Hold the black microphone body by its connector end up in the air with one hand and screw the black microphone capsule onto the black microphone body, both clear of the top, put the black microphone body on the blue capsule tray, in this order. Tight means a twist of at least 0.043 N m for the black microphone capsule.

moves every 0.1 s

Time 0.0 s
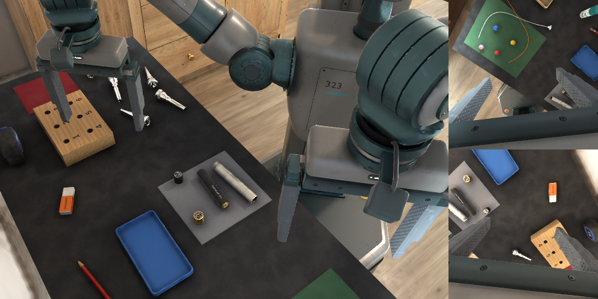C549 R447640386500600500401500516128e438587469 L537618313500600500401500516128e602578361

R501499501500500500482 L501499501
R504500501500504500500
R507503501500509500465
R515507501500520500500
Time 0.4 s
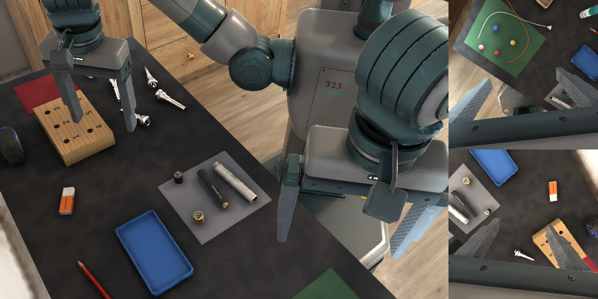C549 R447640386500600500402500520093e439586469 L537618313500600500401500516128e602578361

R524512502501533499482
R531517502501545499500
R536520502502552499483e519478498
R538521502502555499500e510488494
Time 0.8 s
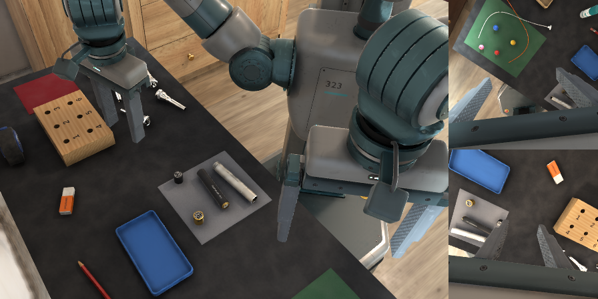C549 R458646386501600502424500565058e445579470 L537617313500600500401500516128e602578361

R539522502502556499482e499498491
R539523502502557499500e496501489
R539523502502558499500e496501487
R540522503503558499500e495502485
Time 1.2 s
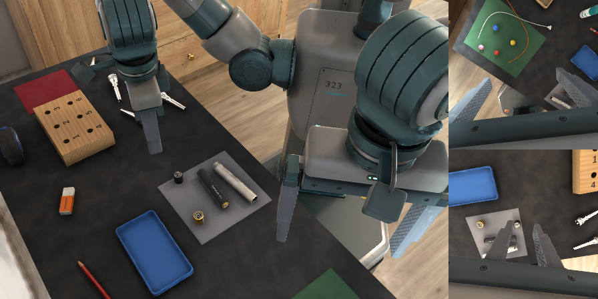C549 R470654386503600503478498598040e446577466 L537618313500600500401500516128e601578361

R540522503503558499500e496501483
R540522503503557499500e499498481
R539522502503557499500e505492481
R539521502504556500500e518480481
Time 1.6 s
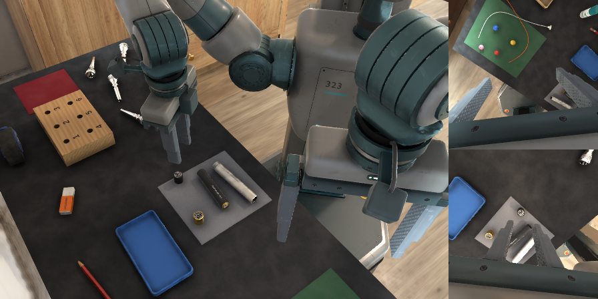C549 R482661386505600504541494591040e446576461 L537618313500600500401500516128e602578361

R537521502504555500500e525475481
R532518502503547500500e527475483
R525513501502536500500e524479487
R516508501501523500500e518485491
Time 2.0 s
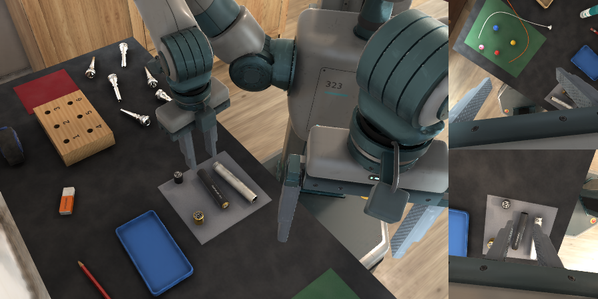C549 R492667386507600505580492560040e454568455 L537618313500600500401500516128e602578361

Re511491495
hold
hold
hold
hold
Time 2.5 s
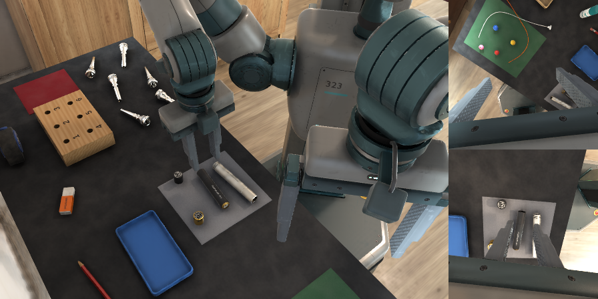C549 R493668386507600505584491554040e457565454 L537618313500600500401500516128e602578361

hold
hold
R502498501
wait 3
R501500501500500500489
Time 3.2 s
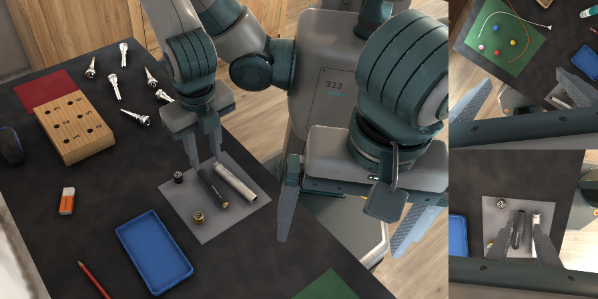C549 R494668387507600505584491554040e458565454 L537618313500600500401500516128e602578361

R500509501
R499520500501499500500e499500486
R499529500e501499479
R500533500e503498475
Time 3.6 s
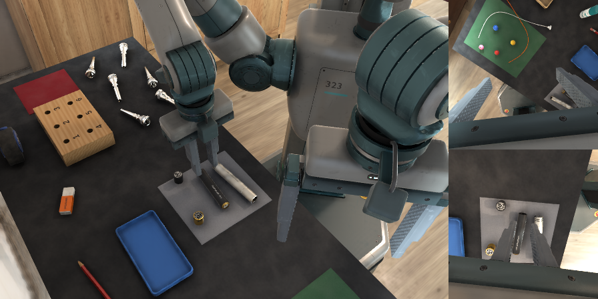C549 R493674386507600506583491555029e457565451 L537618313500600500401500516128e601578361

R501530500e505496477
R502525501e506496480
R501516501e505496486
R501510502e504497491
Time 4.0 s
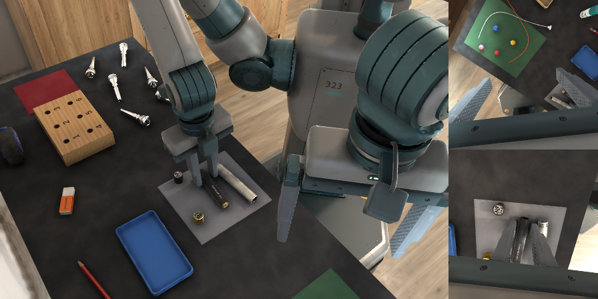C549 R493682386507600506583491555029e459564444 L537618313500600500401500516128e601578361

Re502499495
hold
hold
R501499500499500500471
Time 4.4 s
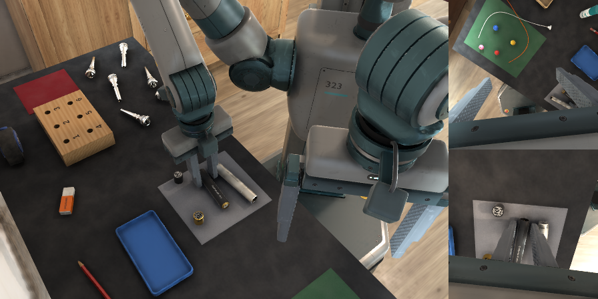C549 R493683387507600506583491555029e460564444 L537618313500600500401500516128e601578361

hold
hold
hold
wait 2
R501493501
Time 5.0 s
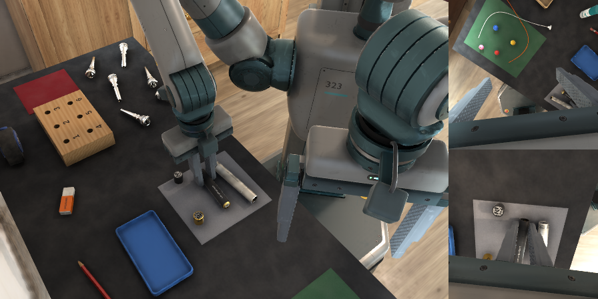C549 R493683386507600505583491555019e460564444 L537618313500600500401500516128e601578361

R501487501 L501500502500500500482
R501475501500499499500e491505515 L497503507500501501500
R500466501e486509522 L492508514501502503480e511500494
R494464502499495496500e476518530 L482516526501502505500
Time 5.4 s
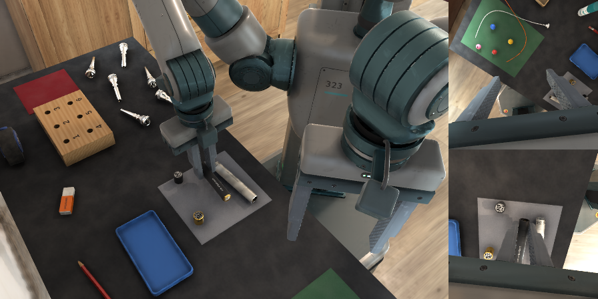C549 R493676386508600505582491556019e458564449 L535619315499600501401499517092e603577361

R487467505497490494500e467529536 L474524536502503506483
R475475508495485491500e455544542 L467529545502503506500e513502492
R465482511494482490500 L463532550502504507482e509506490
R458487513493481489500 L462534551502504507500e505512485
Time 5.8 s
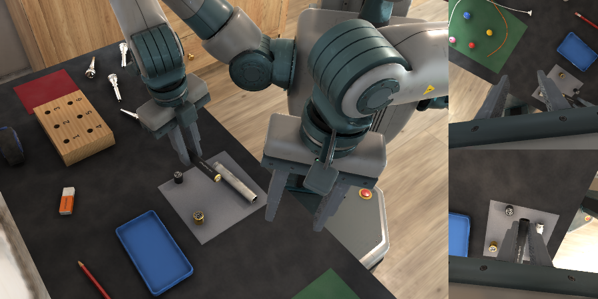C549 R485668389518598501571486569019e445577463 L525629329493600503402492520056e607577359

R455489514492480489500 L462534552502504507482
R454489514491480489500 L462534552502504507500
R453490514491480490500 L462534553502504508500
R453490514490480490500 L462534552502504508500
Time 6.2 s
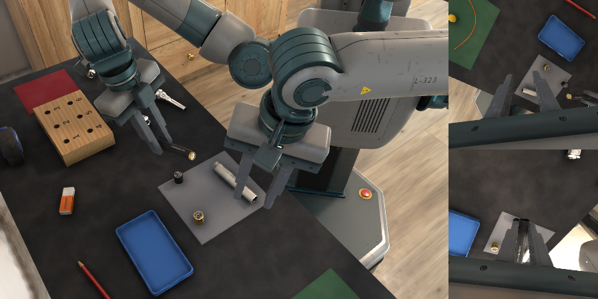C549 R469664394531595495552487584019e431601478 L512641346485599505404485525038e607580357

R454490514489480491500 L462535552503504507500e482508501
R455490514488481491500 L461534552503504507500
R457490514488481491500 L461534552502504507500
R466491511489484492500 L462534552502504507500
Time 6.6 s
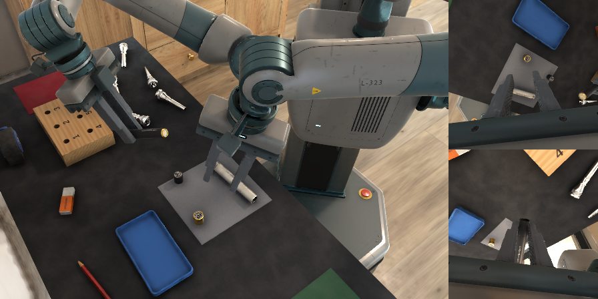C549 R455661398543590490532495595019e427617487 L499652363478597508407477528038e600582358

R476493508491487494500 L462534551502504508500e472509508
R486496505494492497500 L463533550502504508500e470509509
L465532548501504507500e470510510
L472525540501503506500e475515503
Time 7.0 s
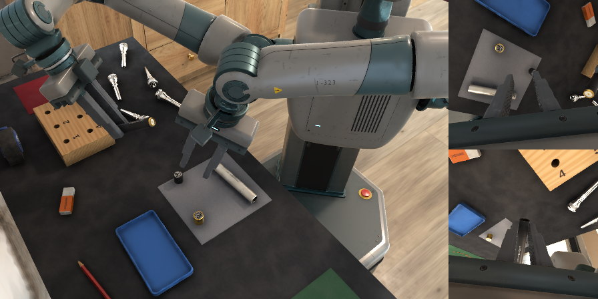C549 R450660399548587489523500597019e427621489 L488663379472595511410470532038e591584361

L479518529501502506500e482518496
L488510517e490515493
Le495510495
L499501504500501501500
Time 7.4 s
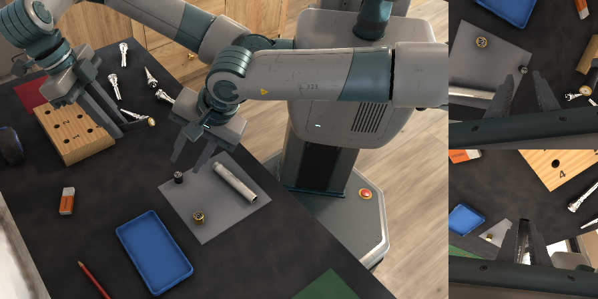C549 R450660399548587489523500597019e427621489 L483667384468594512412466533038e587588360

hold
L501499501
hold
Le498505497
Le498513490
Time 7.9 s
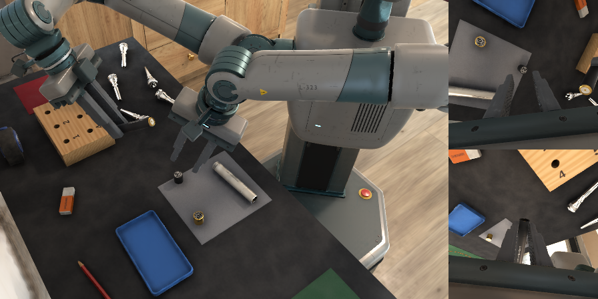C549 R450660399548587489523500597019e427621489 L483667385468594512412466533038e587589359

Le497521484
Le497526481
Le496529481
L499504501500500500494e493532483
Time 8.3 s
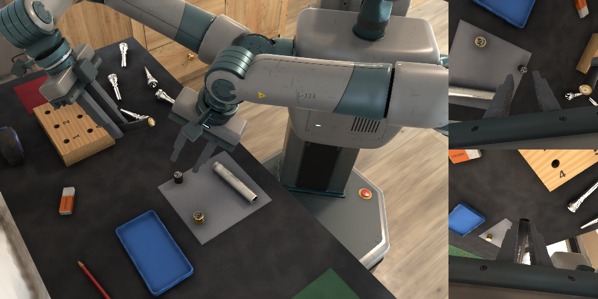C549 R450660399548587489523500597019e427621489 L483667385468594512412466533038e587596354

L496513502e489531488
L493523503
L490530504
L490530505
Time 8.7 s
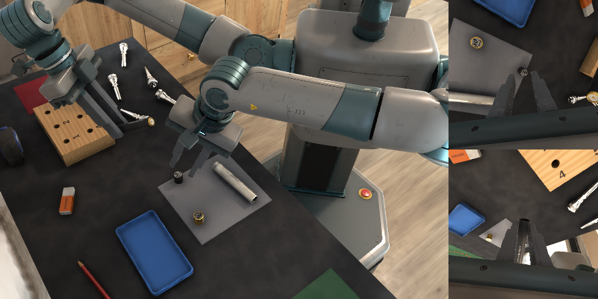C549 R450660399548587489523500597019e427621489 L481673385468594512412466533032e584605351

L492526504
L495520503
L497512502
L499507501
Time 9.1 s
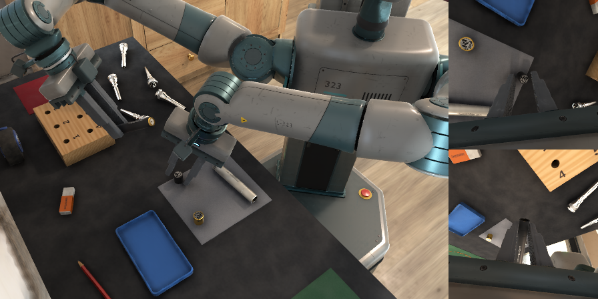C549 R450660399548587489523500597019e427621489 L479681386468594512412466533032e581609351

hold
hold
hold
L501499501500500499494
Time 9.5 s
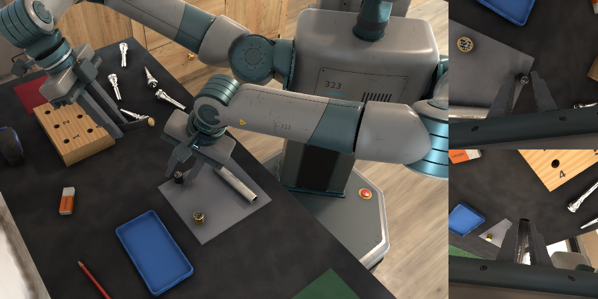C549 R450660399548587489523500597019e427621489 L478682386468594512412466533032e580610350

hold
hold
L501499501500500500494
hold
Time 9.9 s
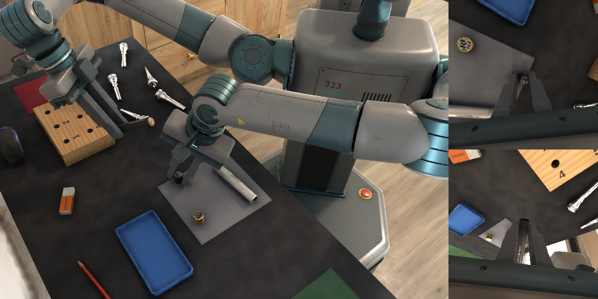C549 R450660399548587489523500597019e427621489 L478682386469594512412467533023e580610351

L501499501500500501494
hold
hold
L500500501500500500504
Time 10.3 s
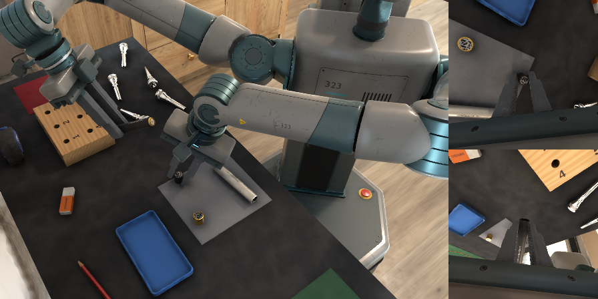C549 R450660399548587489523500597019e427621489 L479682386468594512412466533022e580610351

hold
hold
hold
L501495501500500500490
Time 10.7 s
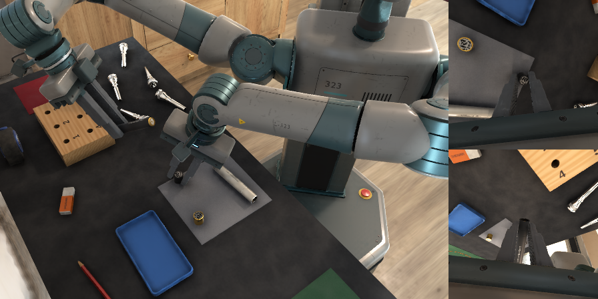C549 R450660399548587489523500597019e427621489 L478682386469594512412466533021e580610351

L501488501
L500477501500500501490
L500468501500499502490
L500464503501499507491e512485499
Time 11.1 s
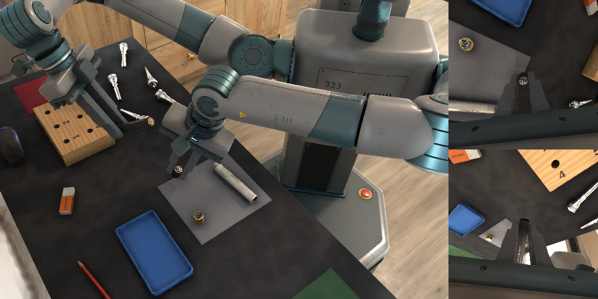C549 R450660399548587489523500597019e427621489 L478677386469594512412466533019e581607351

L498465504502499513500e522487492
L498465507504498519500
L497464508505498523500
L497463510505498524500
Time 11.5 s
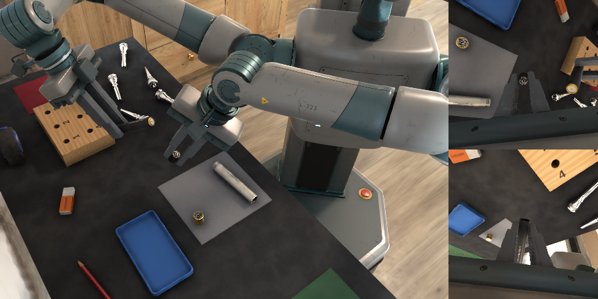C549 R450660399548587489523500597019e427621489 L477665388452587514419450530019e589603348

L497461511505498525500
L497461511505498525500
L498460511505498525500e531492491
L498464510505499525500e528494492
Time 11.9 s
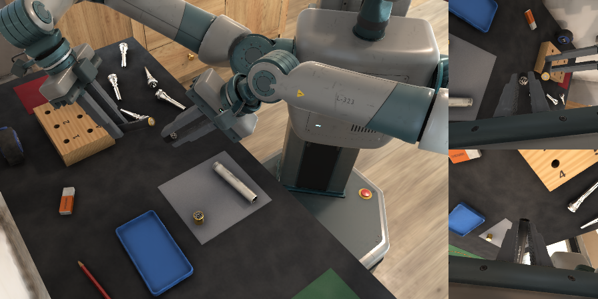C549 R450660399548587489523500597019e427621489 L476654390432572517433430525019e600601343

L497468510505499524500e522498492
L494480509505500519500e510505493
L492490508503500512500e499510495
L491498506502500506500e493510497
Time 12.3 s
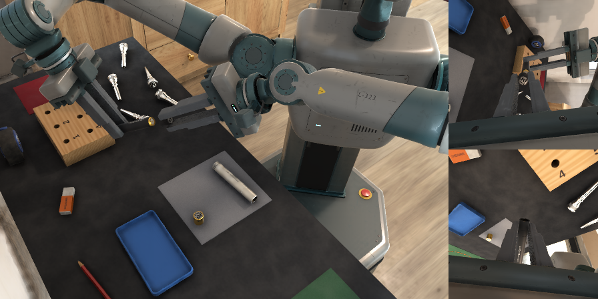C549 R450660399548587489523500597019e427621489 L474645393416551520452414519019e605601341

L492501504e491508499
Le494504500
hold
hold
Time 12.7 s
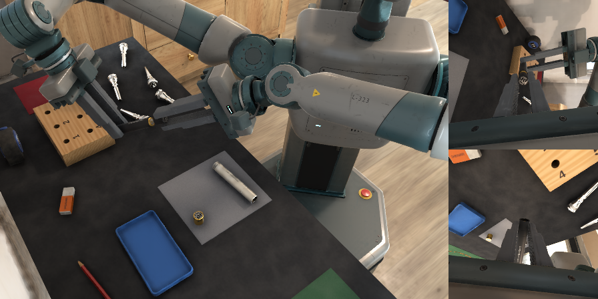C549 R450660399548587489523500597019e427621489 L472646394415549520454413518019e604602341

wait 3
L502499502
hold
L502498502
hold
hold
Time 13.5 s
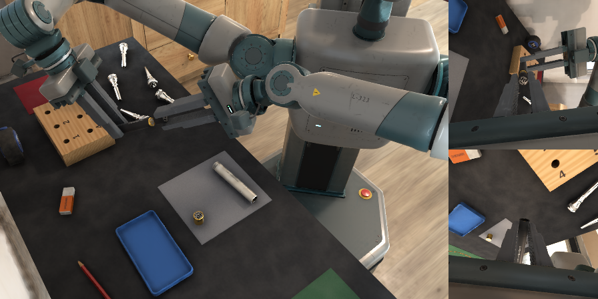C549 R450660399548587489523500597019e427621489 L472645394415549520454413518019e604602341

hold
L499501501
L496503501
L495503501
L495502501
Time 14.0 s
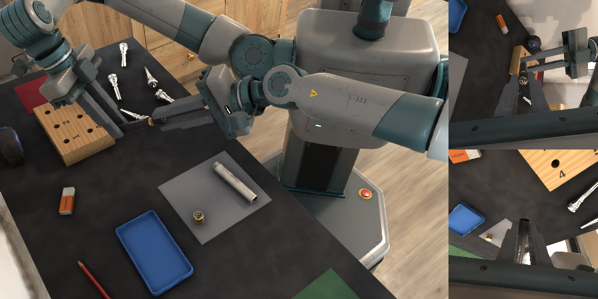C549 R450660399548587489523500597019e427621489 L471646394415549520454413519019e602603341

L497501501
L498501501
L499501501
L499500501497502501500
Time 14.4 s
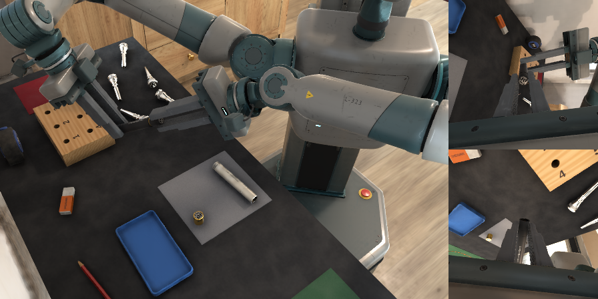C549 R450660399548587489523500597020e427621489 L469647394415549520454413519019e601604341

L500499501480512505500e499485509
L500499502461523509500
L500499502446531512500
L501499502440534513500e499453533
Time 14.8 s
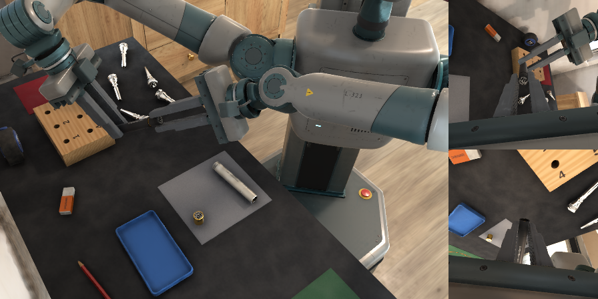C549 R450660399547587489523500597019e427621489 L469647395415548521469422554019e602597345

L501499501438535513500
R502498500500499499500 L501499501437535513500
L501499501436535514500
L501500501436536514500
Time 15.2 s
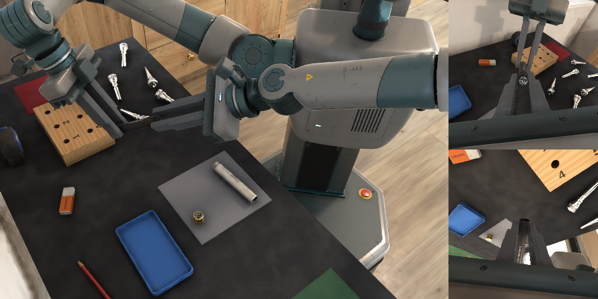C549 R450660399548587489523500597019e426621489 L469647395415548521510476597019e602583356

L501500501436536514500
L501499501437536513500
L501499502437535513500
L501500502437535514500
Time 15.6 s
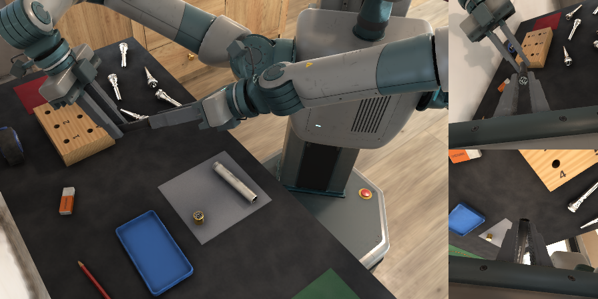C549 R450660399548587489523500597019e426621489 L469647395415549521545546576019e601577362

L501500501437536514500
L501500501437536514500
L501500501437536514500
L501500501437536514500
